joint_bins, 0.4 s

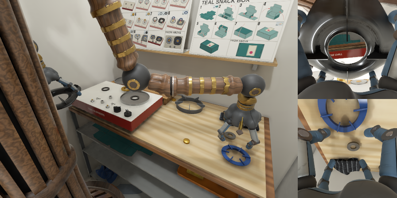R joints 41 14 51 85 3 -85 -112, 224 -817 882, 24 -16 -96, 92 36 17, 126, tips 0 -73 179, 72 -1 179, 0 72 179, -72 0 179. L joints -3 -36 -13 138 -3 -94 -68, 296 126 982, 14 -10 -98, -17 98 -12, 195, tips 0 126 167, 127 0 167, 0 -127 168, -127 0 168. Torso joints 616. Base. Camera -374 -473 1362, 88 11 -47, 12 -99 -1

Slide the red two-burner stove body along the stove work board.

127 126 128 130 130 128 129 164 128 128 128 128 128 128 128 128 128 128 128 128 128 128 128 128 128 128 128 255 128 128 128 128 128 128 128 128 128 128 128 128 128 128 128 128
